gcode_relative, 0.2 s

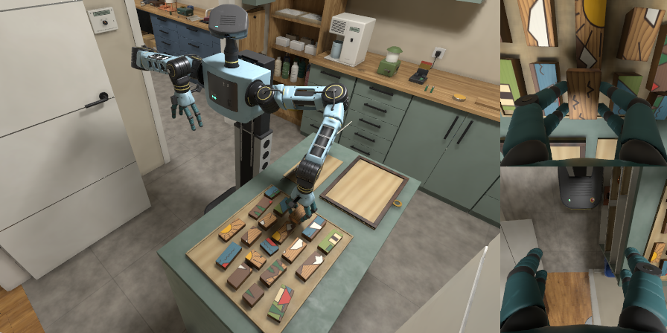R 347 29 1169, 0 0 -100, 0 100 0, 112, tips 19 -66 131, 19 66 131, -19 66 131, -19 -66 131. L 255 570 936, 1 -1 -100, 1 -100 1, 39, tips 19 27 131, 19 -28 131, -19 -28 131, -19 27 131. Base. Camera 911 880 1787, -56 -49 -66, -67 74 2

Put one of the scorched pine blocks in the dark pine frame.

T2 G91 G1 X-45.4 Y34.2 Z-0.3 A0.0 B0.0 C0.0 S24.1
